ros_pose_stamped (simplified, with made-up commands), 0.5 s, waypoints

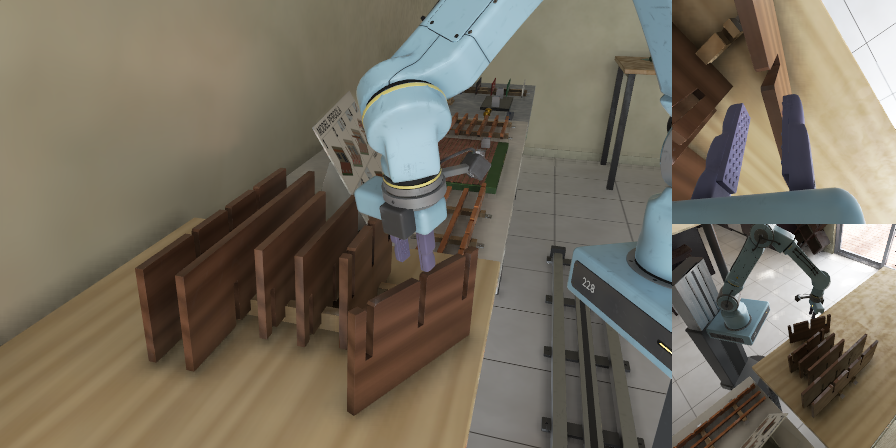R 497 61 176, -22 -14 -96, -55 83 0, 26. Base. Camera 720 646 482, -18 -90 -39, -98 20 0
pose: {position: {x: 0.4972, y: 0.0610, z: 0.1758}, orientation: {x: 0.287, y: -0.949, z: 0.037, w: 0.128}}
gripper: {position: 0.0265}
base: {forward: 0.0000, left: 0.0000, turn_left: 0.000}

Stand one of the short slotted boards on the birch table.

pose: {position: {x: 0.5027, y: 0.0552, z: 0.1124}, orientation: {x: 0.286, y: -0.949, z: 0.037, w: 0.128}}
